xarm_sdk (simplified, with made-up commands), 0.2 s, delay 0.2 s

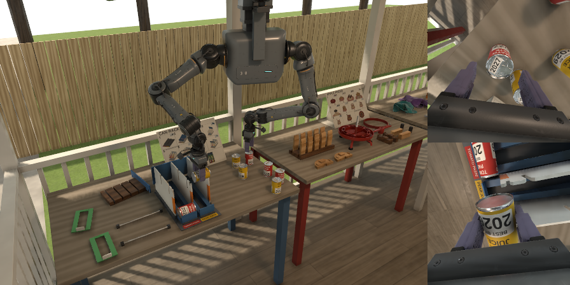R 403 -354 1024, 0 0 -100, -91 -40 0, 53. L -49 -6 920, 0 -1 -100, 86 -51 0, 74. Base. Camera 1746 -396 1872, -89 8 -44, 11 99 -4
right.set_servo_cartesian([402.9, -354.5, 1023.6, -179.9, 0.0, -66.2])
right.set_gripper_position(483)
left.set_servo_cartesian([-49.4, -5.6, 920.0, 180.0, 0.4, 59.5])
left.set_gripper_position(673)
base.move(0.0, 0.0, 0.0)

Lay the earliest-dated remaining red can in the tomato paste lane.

right.set_servo_cartesian([403.3, -355.7, 1010.6, -179.9, 0.0, -66.2])
right.set_gripper_position(384)
left.set_servo_cartesian([-48.7, -6.9, 912.2, 180.0, 0.5, 59.5])
base.move(0.0, -0.1, 0.0)
